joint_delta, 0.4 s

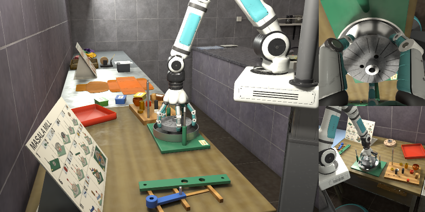R joints -22 28 132 0 21 -132, 413 140 922, 0 0 -100, -90 43 0, 133, tips 0 -75 147, 72 -23 147, 44 61 147, -44 60 147, -70 -23 147. Torso joints 777. Base. Camera 12 1288 1375, 37 -88 -30, -93 -38 -1

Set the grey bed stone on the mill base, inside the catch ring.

R499506499500495500485t500530499i458514495m473463494r526463494l543514495
